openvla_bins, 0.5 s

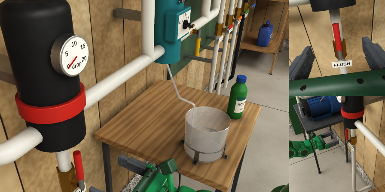R -75 178 611, -87 -26 42, 50 -47 73, 94. Camera 691, 1 -86 -51

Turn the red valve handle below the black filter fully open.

136 131 124 128 127 127 255
